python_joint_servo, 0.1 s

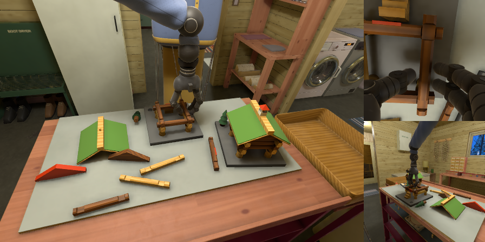R joints 100 19 -114 114 -66 0 77, 626 20 111, -1 3 -100, -29 96 3, 26, tips 0 -25 177, 15 24 178, -15 23 179. Torso joints 816. Base. Camera 1296 -7 617, -76 1 -65, -2 100 5
arm.servo_j([1.738, 0.324, -1.991, 1.987, -1.148, 0.005, 1.335])
arm.gripper.move(0.026)
arm.move_thumb(0.000, -0.025, 0.177)
arm.move_index(0.015, 0.024, 0.178)
arm.move_middle(-0.015, 0.023, 0.179)
torso.move(0.816)
base.move(0.000, 0.000, 0.000)

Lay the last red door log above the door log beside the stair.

arm.servo_j([1.740, 0.324, -1.989, 1.988, -1.149, 0.008, 1.336])
arm.gripper.move(0.027)
